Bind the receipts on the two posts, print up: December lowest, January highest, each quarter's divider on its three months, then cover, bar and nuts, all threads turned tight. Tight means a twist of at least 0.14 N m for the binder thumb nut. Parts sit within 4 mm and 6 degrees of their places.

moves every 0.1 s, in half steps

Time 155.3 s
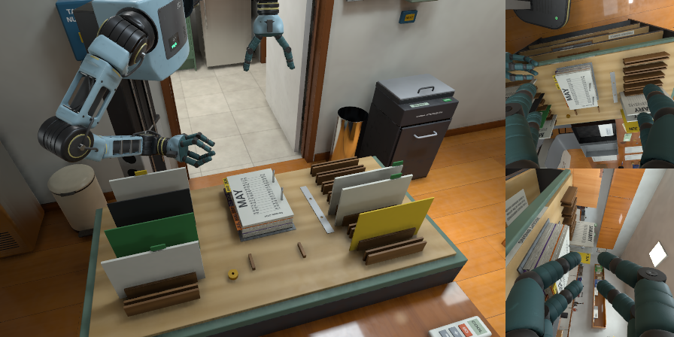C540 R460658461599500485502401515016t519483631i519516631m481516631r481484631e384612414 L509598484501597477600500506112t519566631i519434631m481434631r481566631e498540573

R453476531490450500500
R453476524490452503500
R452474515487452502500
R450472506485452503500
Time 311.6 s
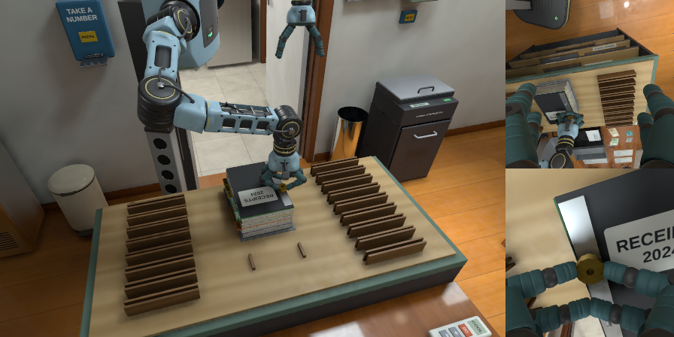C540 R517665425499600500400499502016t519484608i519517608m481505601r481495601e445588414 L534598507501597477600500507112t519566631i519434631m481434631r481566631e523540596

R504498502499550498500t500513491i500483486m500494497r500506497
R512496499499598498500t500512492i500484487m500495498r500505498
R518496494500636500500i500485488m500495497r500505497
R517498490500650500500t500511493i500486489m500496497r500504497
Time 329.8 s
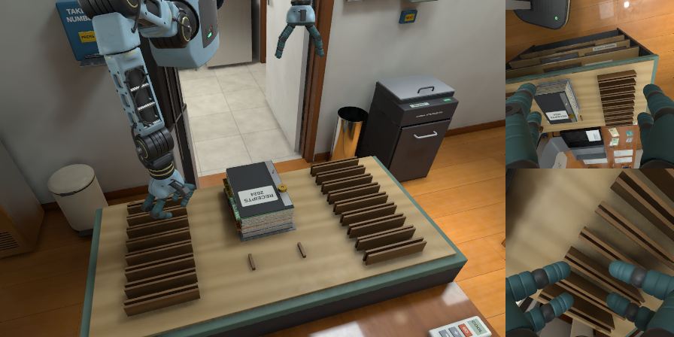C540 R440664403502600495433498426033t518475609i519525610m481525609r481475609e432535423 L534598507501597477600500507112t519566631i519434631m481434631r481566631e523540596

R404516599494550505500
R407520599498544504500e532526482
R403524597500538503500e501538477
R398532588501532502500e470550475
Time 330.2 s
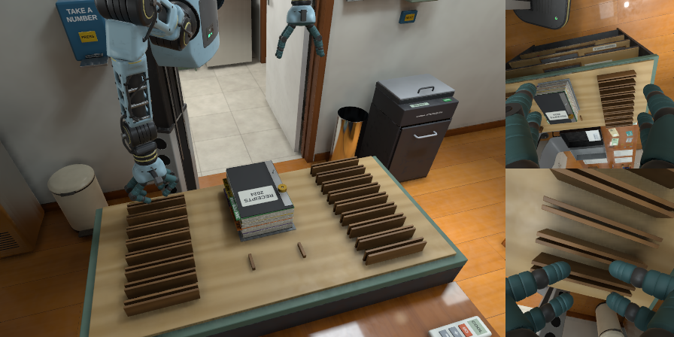C540 R425667419499600493416495446033t518475609i519525610m481525609r481475609e438537420 L534598507501597477600500507112t519566631i519434631m481434631r481566631e523540596

R393540577506526501500e455564476
R391546561509518499500e451570476
R394548542510512497500
R415548526510506497500
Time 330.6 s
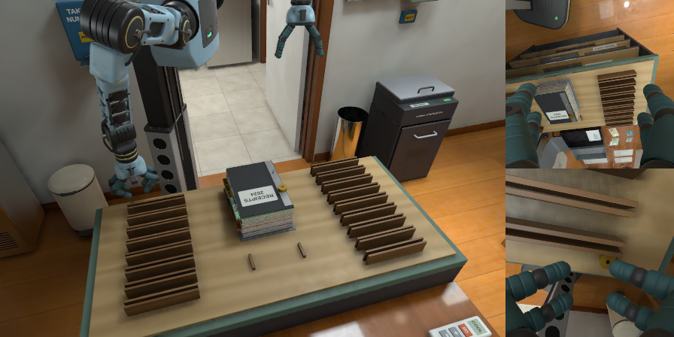C540 R409673429499600496410497457033t518475609i519525610m481525609r481475609e430548416 L534598507501597477600500507112t519566631i519434631m481434631r481566631e523540596

R446546514
R475536506
R491522501
hold
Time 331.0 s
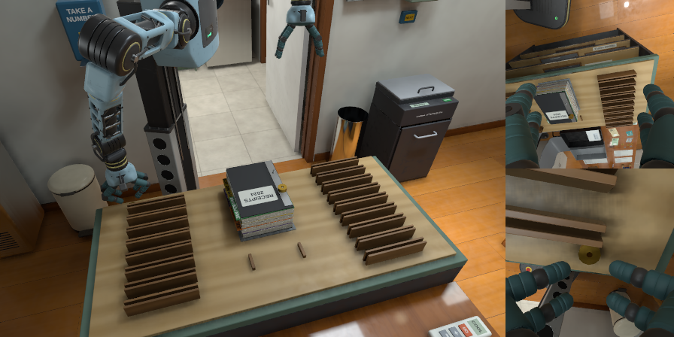C540 R400681431500600500409500458033t518475609i519525610m481525609r481475609e428557414 L534598507501597477600500507112t519566631i519434631m481434631r481566631e523540596

hold
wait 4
R498500501
hold
hold
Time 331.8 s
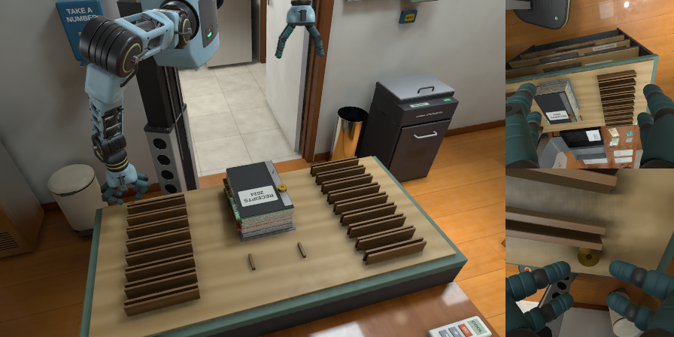C540 R400682431499600500409499458033t518475609i519525610m481525609r481475609e428557414 L534598507501597477600500507112t519566631i519434631m481434631r481566631e523540596

hold
R500514503
R501528502
R501538502
R501538502499500498500
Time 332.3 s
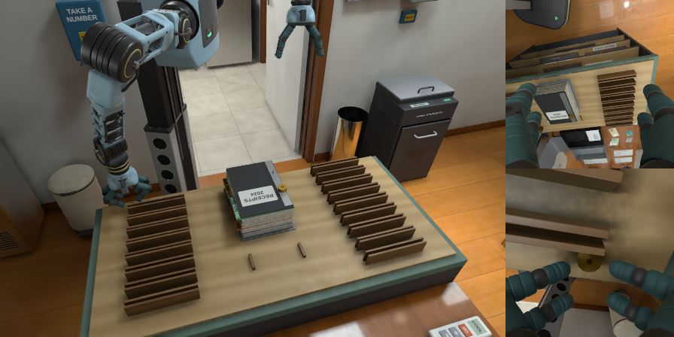C540 R400684431499600500409499458033t518475609i519525610m481525609r481475609e428561414 L534598507501597477600500507112t519566631i519434631m481434631r481566631e523540596

R500528503
R498520501t500506500i500495499m500494500r500506500
Rt500512500i500489499m500488500r500512500
Ri500489499m500489500r500511500
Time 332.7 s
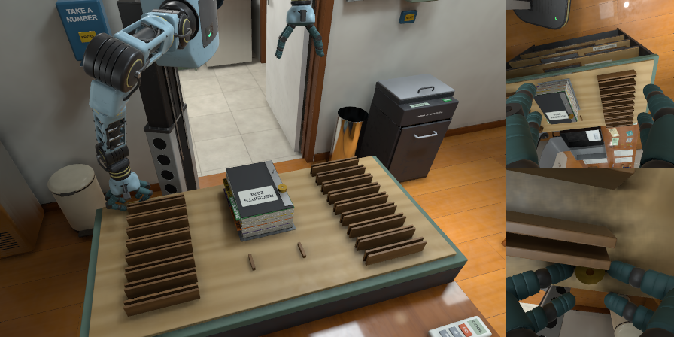C540 R401689431500600500409500458029t518478609i519523610m481522609r481478609e428565413 L534598507501597477600500507112t519566631i519434631m481434631r481566631e523540596

Rt500501499i500497498m500498498r500502498
R500502503t500504494i500488491m500492492r500508492
Rt500510489i500480483m500486486r500514486
Rt500513488i500479481m500483484r500517484
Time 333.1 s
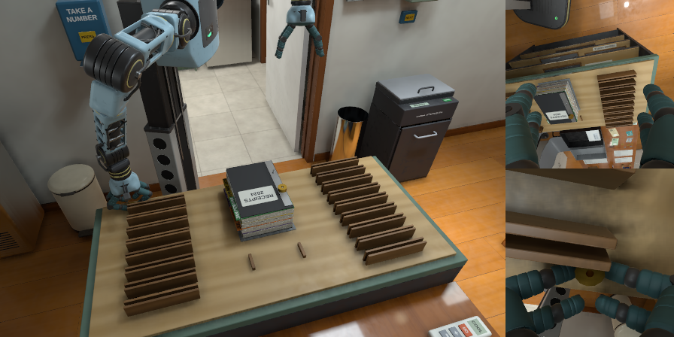C540 R401690431500600499409500458019t518482608i519518608m481513605r481487606e428566413 L534598507501597477600500507112t519566631i519434631m481434631r481566631e523540596

Rt500514490i500479483m500487490r500513490
R498496504t500516489i500478483m500491495r500509495
R498484504m500491495
R500472503500498500500
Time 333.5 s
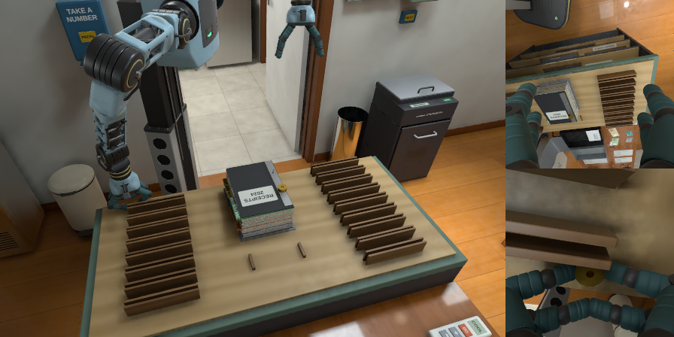C540 R401689431500600500409500458017t519484607i519517608m481505601r481495601e428565413 L534598507501597477600500507112t519566631i519434631m481434631r481566631e523540596

R507460513501490502500
R518454524501476502500t500513491m500492494r500508494
R541446537502448503500t500512493i500478482m500493495r500507495
R568438540502418503500t500511493i500479483m500494495r500506495
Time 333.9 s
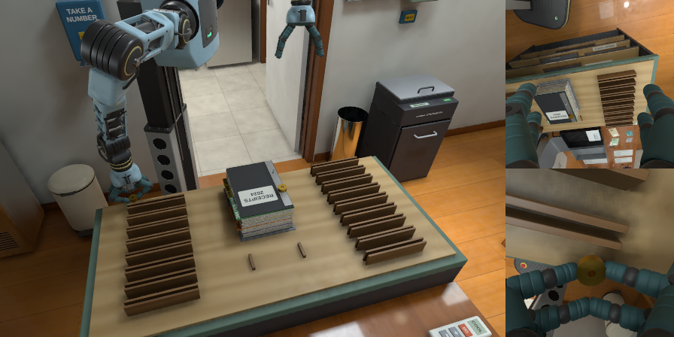C540 R403682434499600500415499448017t519485607i519518609m481505602r481495602e429558414 L534598507501597477600500507112t519566631i519434631m481434631r481566631e523540596

R592436518504394505500t500511494i500480484m500495496r500505496
R608442489504380505500i500481485
R612452456504378502500t500511494m500496497r500504497
R611464435506380501500t500510494i500482486
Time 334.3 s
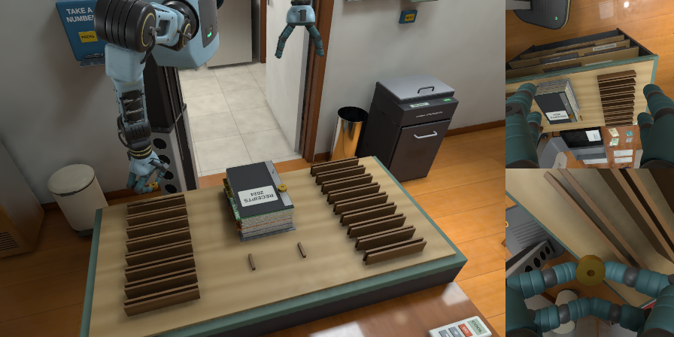C540 R419672433495600500462498408017t519484608i519518609m481505603r481494603e440545417 L534598507501597477600500507112t519566631i519434631m481434631r481566631e523540596

R606472418504386499500
R603476411504388499500i500483487m500497498r500503498
R601480407503390498500
R600480406503388498500
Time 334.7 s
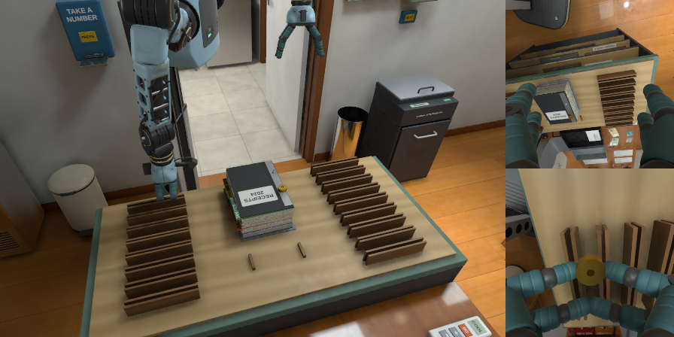C540 R437668419495600500526501404017t519484608i519518609m481506603r481494603e449537421 L534598507501597477600500507112t519566631i519434631m481434631r481566631e522540596

R601482407503386498500
R602482409503382498500e431508493
R604482415503376498500e431526486
R605480424503370498500t500509495i500483488m500497498e443540482
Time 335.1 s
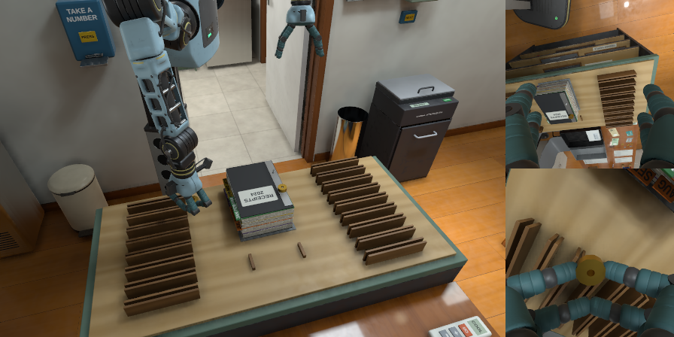C540 R452666406496600500575503434017t519484608i519518609m481506603r481494603e440537420 L534598507501597477600500507112t519566631i519434631m481434631r481566631e523540596

R606478441503364498500e459546480
R601478459503362498500e476548480
R598476481503362498500e486544483
R592476501503362498500e494542485
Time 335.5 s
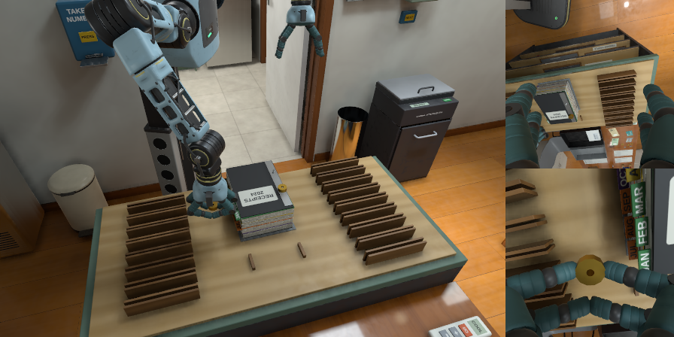C540 R472662396497600501599503516017t519484609i519518609m481506603r481494603e434545417 L534598507501597477600500507112t519566631i519434631m481434631r481566631e523540596

R588476523502362496500i500484488m500498498r500503498e501536487
R582476542502360496500r500502498e502534489
R579476561502360496500e507532490
R573476578502360499500
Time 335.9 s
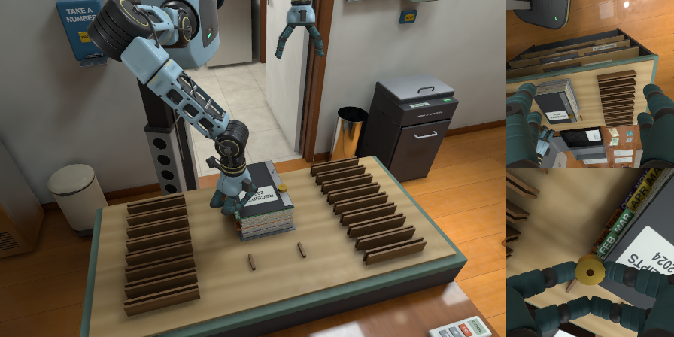C540 R486659401498600500557501582017t519483609i519518609m481506603r481494603e434550415 L534598507501597477600500507112t519566631i519434631m481434631r481566631e523540596

R571480595502362499500
R566482608500362497500
R563484618500362497500
R560488624500364497500
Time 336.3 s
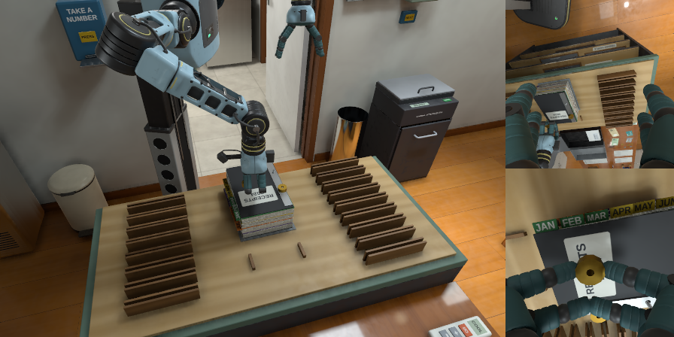C540 R497656415498600500491500600017t519483609i519518609m481506603r481494603e436557413 L534598507501597477600500507112t519566631i519434631m481434631r481566631e522540596

R557496627502364499500
R556502625502364499500
R555512613500368497500
R553518600500378497500
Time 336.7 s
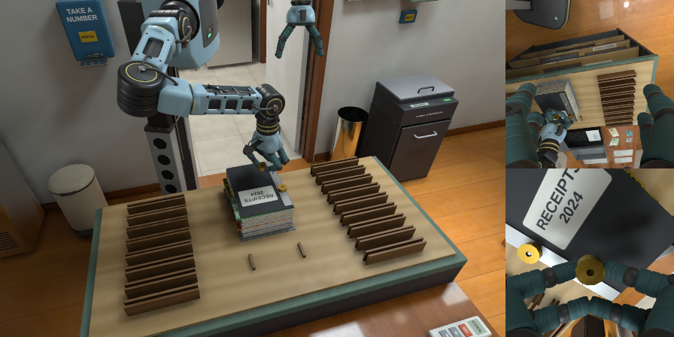C540 R506656435499600500423499563017t519483609i519518609m481506603r481494603e438583413 L534598507501597477600500507112t519566631i519434631m481434631r481566631e522540596

R541524574499406498500
R526526550500438500500
R512520523500468500500
R503512510
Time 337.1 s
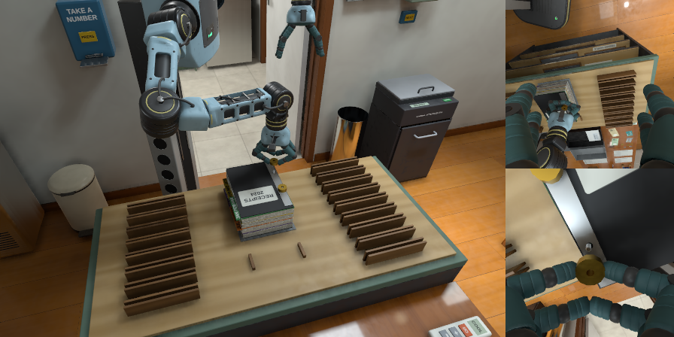C540 R513660447499600499401499515017t519483609i519518609m481506603r481494603e443598418 L534598507501597477600500507112t519566631i519434631m481434631r481566631e522540596

hold
hold
hold
hold
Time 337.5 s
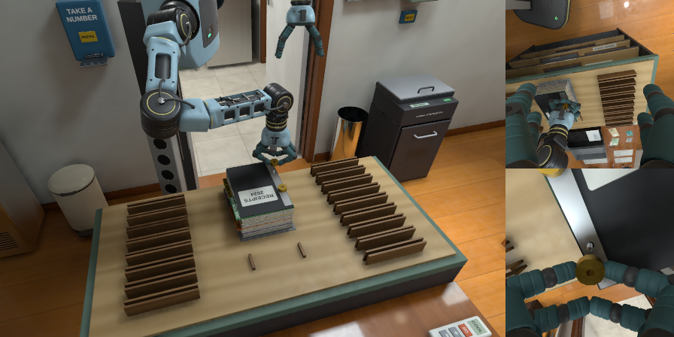C540 R513661447500600500401500513017t519483609i519518609m481506603r481494603e443598418 L534598507501597477600500507112t519566631i519434631m481434631r481566631e522540596

R496498495
R495500486
R494502482
R496504484
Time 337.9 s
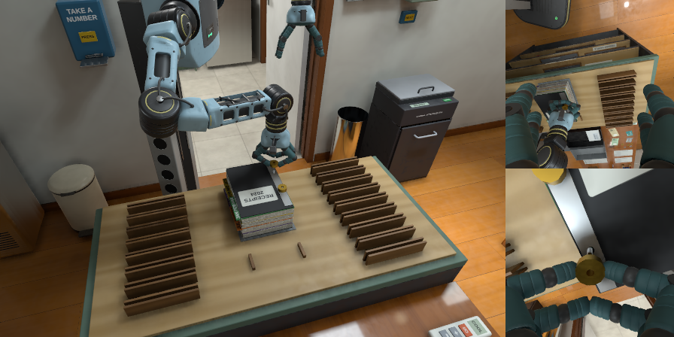C540 R513661446500600500401500513017t519483609i519518609m481506603r481494603e443597417 L534598507501597477600500507112t519566631i519434631m481434631r481566631e522540596

R496506491
R498506497
R497506500
R498506501
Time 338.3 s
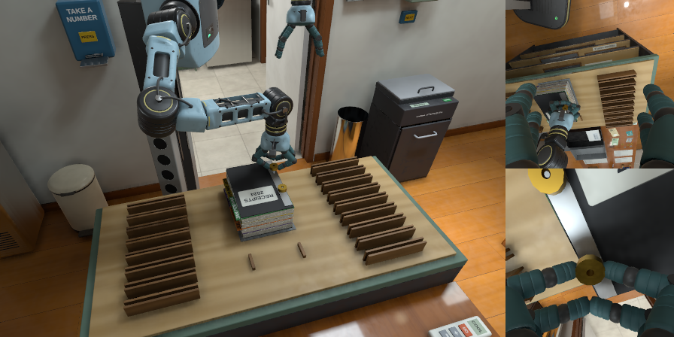C540 R513662444500600500401500514017t519483609i519518609m481506603r481494603e442596417 L534598507501597477600500507112t519566631i519434631m481434631r481566631e522540596

R498506501
hold
R497502502
hold
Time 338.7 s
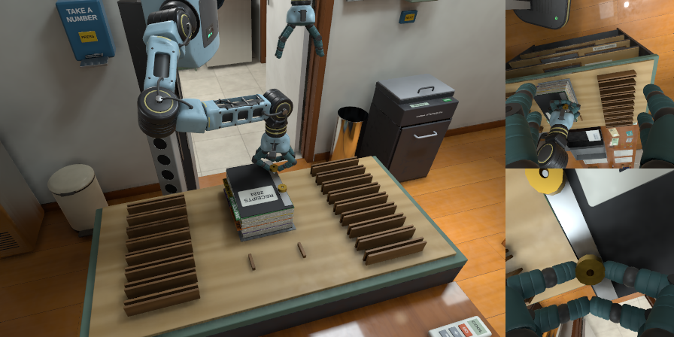C540 R513663444500600500401500514017t519483609i519518609m481506603r481494603e442597417 L534598507501597477600500507112t519566631i519434631m481434631r481566631e522540596

hold
hold
R500502503
R500504503
R500506503
